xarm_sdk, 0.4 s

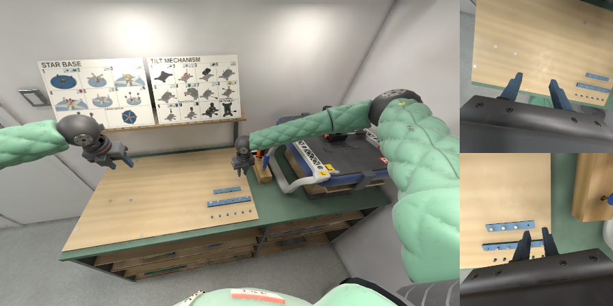R 672 -128 867, 0 -1 -100, 20 -98 1, 24. L 590 375 1080, 25 2 -97, 7 -100 0, 55. Base. Head -6 43. Camera 145 -6 1529, 72 -7 -69, -10 -100 0
right.set_servo_cartesian([672.3, -128.0, 866.9, 179.6, 0.0, 11.6])
right.set_gripper_position(183)
left.set_servo_cartesian([589.7, 374.7, 1080.5, -180.0, -14.8, 3.8])
left.set_gripper_position(424)
base.move(0.0, 0.0, 0.0)
head.move(-5.7, 42.9)

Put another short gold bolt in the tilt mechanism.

right.set_servo_cartesian([647.6, -65.2, 802.3, 180.0, 0.2, 4.2])
left.set_servo_cartesian([589.6, 374.9, 1080.4, -180.0, -14.8, 3.8])
